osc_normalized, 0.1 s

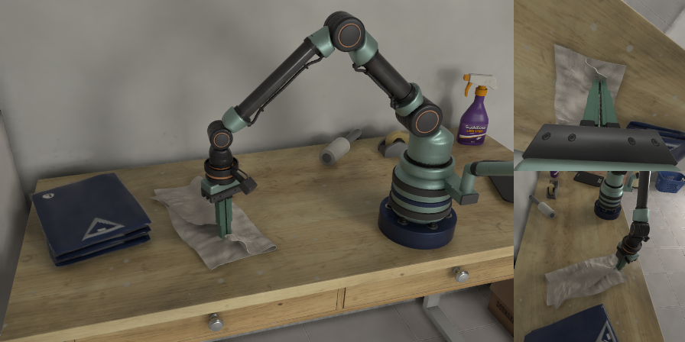R 460 -8 61, 0 0 -100, 91 42 0, 2. Camera 587 870 718, -19 -85 -50, -97 23 -1

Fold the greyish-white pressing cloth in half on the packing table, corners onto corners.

[0.000, 0.000, 0.000, 0.000, 0.000, 0.000, 0.91]
